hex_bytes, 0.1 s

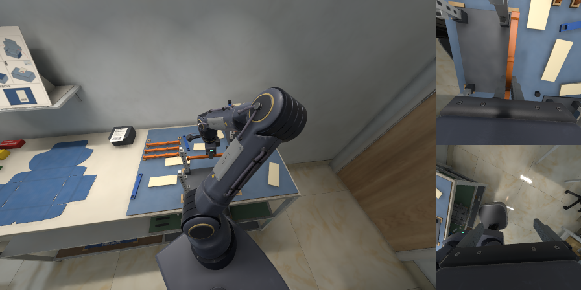R 512 329 -61, 0 100 0, 61 0 -80, 110. L -37 588 447, 0 100 0, -12 0 99, 11. Base. Head 53 49. Camera 725, 0 75 66, 100 0 0

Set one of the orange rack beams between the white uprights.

8008008008008008000007FF7E5805800800800FFD800800800800800
